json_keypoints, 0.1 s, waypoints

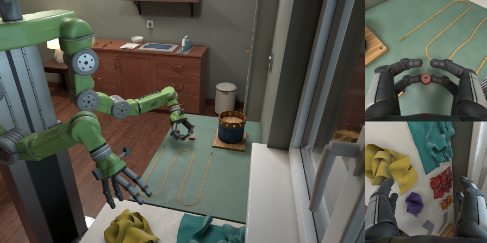R 559 -81 1028, 57 0 -82, 82 0 57, 126, tips 18 -74 147, 18 74 147, -18 74 147, -18 -74 147. L 383 524 855, 62 -35 -70, -49 -87 0, 13, tips 18 14 130, 18 -14 131, -18 -16 131, -18 16 131. Base. Camera 1019 -508 1638, -47 74 -49, 85 53 0
{"right": {"points": [490.7, -80.9, 1126.5, 499.3, -80.9, 986.3, 619.2, -80.9, 1069.8], "thumb": [18.4, -74.0, 146.6], "index": [18.4, 73.9, 146.6], "middle": [-18.4, 73.9, 146.6], "ring": [-18.4, -73.9, 146.7]}, "left": {"points": [307.9, 565.9, 939.2, 374.6, 509.6, 855.2, 390.8, 538.1, 855.4], "thumb": [18.4, 14.4, 130.4], "index": [18.4, -14.3, 130.6], "middle": [-18.4, -15.9, 131.2], "ring": [-18.4, 16.0, 131.2]}, "base": [0.0, 0.0, 0.000]}

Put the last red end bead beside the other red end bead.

{"right": {"points": [490.1, -81.9, 1126.7, 498.9, -81.1, 986.5, 618.7, -81.5, 1070.1], "thumb": [18.4, -73.8, 146.7], "index": [18.4, 73.6, 146.7], "middle": [-18.4, 73.6, 146.7], "ring": [-18.4, -73.6, 146.7]}, "left": {"points": [247.9, 585.0, 930.9, 310.9, 522.4, 848.5, 329.0, 549.2, 848.4], "index": [18.4, -14.5, 130.7], "middle": [-18.4, -6.8, 126.2], "ring": [-18.4, 6.0, 126.2]}, "base": [-0.4, -0.2, 0.000]}
